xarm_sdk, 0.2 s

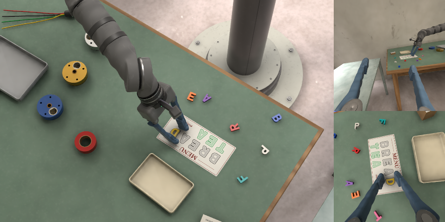R 483 -461 840, 37 26 -89, 57 -82 -1, 30. L 415 105 1029, 56 -83 -7, -80 -51 -32, 124. Camera 1026 -619 2265, -39 10 -91, 33 94 -4
right.set_servo_cartesian([483.0, -460.8, 840.2, -179.7, -26.7, 34.5])
right.set_gripper_position(208)
left.set_servo_cartesian([415.4, 105.1, 1029.0, -102.4, -71.1, -134.1])
left.set_gripper_position(850)

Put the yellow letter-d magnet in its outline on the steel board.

right.set_servo_cartesian([481.8, -458.8, 853.2, -179.6, -26.7, 34.5])
